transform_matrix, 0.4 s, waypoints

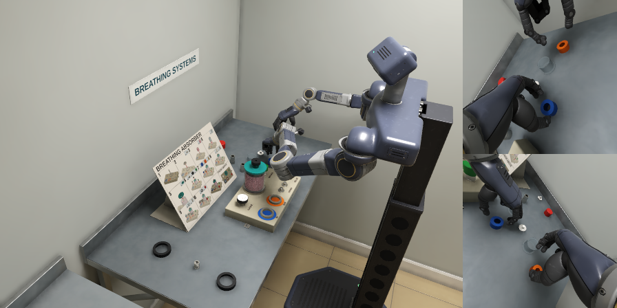R 505 -403 928, 0 1 -100, 87 49 0, 49, tips 15 15 124, 24 79 125, 7 79 125, -10 40 66, -22 39 59. L 501 -239 870, 0 1 -100, -77 64 0, 49, tips 15 -15 124, 23 -79 125, 6 -79 125, -10 -40 66, -21 -39 60. Base. Camera 23 1275 1928, 35 -75 -56, -90 -44 3
right matrix: -0.493 0.870 0.001 0.505 0.870 0.493 0.006 -0.403 0.004 0.004 -1.000 0.928; gripper: 0.049; thumb: 0.015 0.015 0.124; index: 0.024 0.079 0.125; middle: 0.007 0.079 0.125; ring: -0.010 0.040 0.066; little: -0.022 0.039 0.059
left matrix: -0.641 -0.768 -0.002 0.501 -0.768 0.641 0.005 -0.239 -0.003 0.005 -1.000 0.870; gripper: 0.049; thumb: 0.015 -0.015 0.124; index: 0.023 -0.079 0.125; middle: 0.006 -0.079 0.125; ring: -0.010 -0.040 0.066; little: -0.021 -0.039 0.060
base: 0.000 0.000 0.000

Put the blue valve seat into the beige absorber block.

right matrix: -0.493 0.870 0.001 0.505 0.870 0.493 0.005 -0.403 0.004 0.004 -1.000 0.928; middle: 0.006 0.079 0.125; little: -0.021 0.039 0.059
left matrix: -0.640 -0.768 0.002 0.502 -0.768 0.640 0.005 -0.238 -0.005 0.002 -1.000 0.856; gripper: 0.043; thumb: 0.015 -0.021 0.124; index: 0.023 -0.075 0.125; middle: 0.006 -0.075 0.125; ring: -0.010 -0.041 0.066
